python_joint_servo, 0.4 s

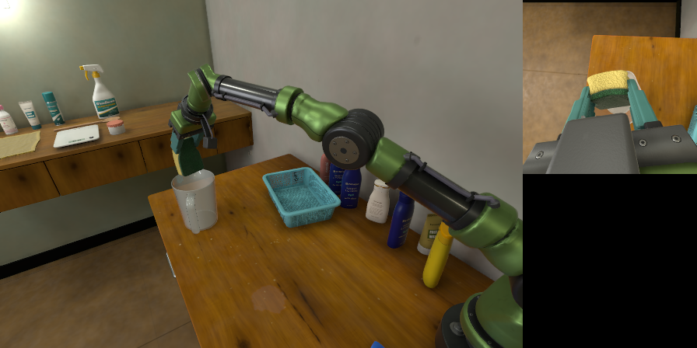R joints -11 57 -11 27 -17 68 -6, 710 73 253, 62 -5 -78, -8 -100 0, 47. Camera 105 431 532, 60 -63 -49, -74 -67 -5
arm.servo_j([-0.189, 0.996, -0.186, 0.472, -0.302, 1.192, -0.112])
arm.gripper.move(0.047)

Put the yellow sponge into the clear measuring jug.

arm.servo_j([-0.192, 0.976, -0.170, 0.578, -0.278, 1.077, -0.083])
arm.gripper.move(0.046)
